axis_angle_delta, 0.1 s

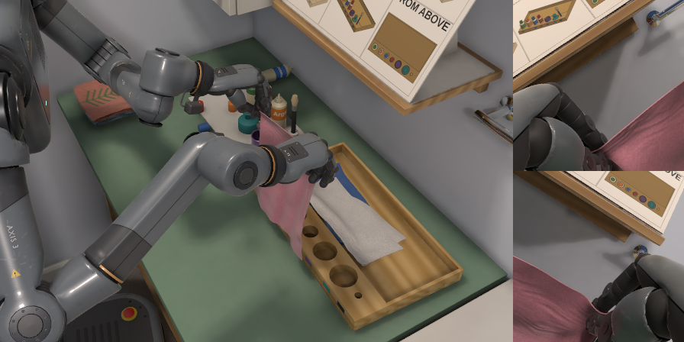R 553 -238 280, 39 23 -89, 88 18 43, 0, tips 21 51 120, 25 61 127, 6 38 119, -13 48 121. L 513 -53 281, 44 -4 -89, -88 -18 -43, 0, tips 15 -40 124, 24 -49 125, 6 -50 125, -13 -47 121. Camera 261 -930 991, 19 70 -69, 96 -27 -1

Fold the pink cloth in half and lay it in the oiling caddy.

right position: 1.6 0.3 -0.3; rotation: 0.17 -0.98 -0.11 0.4; gripper: 0.0; thumb: 0.1 2.4 -1.5; index: -0.3 -3.5 -1.6; middle: 0.0 0.0 0.0; ring: 0.0 0.0 0.0
left position: 1.5 0.4 -0.3; rotation: 0.20 -0.98 0.04 0.5; thumb: 0.8 -3.8 -2.1; index: -0.2 2.2 -1.2; middle: 0.0 1.2 -0.7; ring: 0.0 0.0 0.0
